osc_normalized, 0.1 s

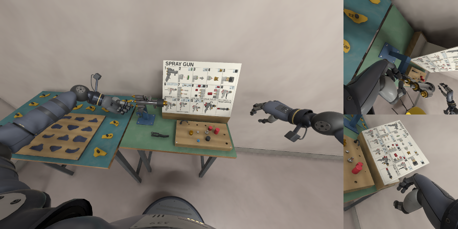R 546 -362 972, 41 1 -91, 72 61 33, 30, tips 15 24 125, 24 69 126, 6 69 125, -10 40 66, -22 39 59. L 527 262 987, -13 -99 -6, -50 1 86, 0, tips 17 -35 106, 19 -55 108, 6 -45 64, -10 -42 58, -22 -41 53. Base. Camera 129 10 1393, 67 8 -74, 12 -99 0

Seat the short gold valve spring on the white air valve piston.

[0.000, 0.000, 0.000, 0.000, 0.000, 0.000, 0.37, 0.000, 0.000, 0.000, 0.000, 0.000, 0.000, 0.000, 0.000, 0.000, 0.000, 0.000, 0.000, 0.000, 0.000, 0.000, 0.006, -0.007, -0.002, 0.008, 0.002, 0.018, 1.00, 0.000, 0.000, 0.000, 0.000, 0.000, 0.000, 0.000, 0.000, 0.000, 0.000, 0.000, 0.000, 0.000, 0.000, 0.000, 0.000, 0.000, 0.000]
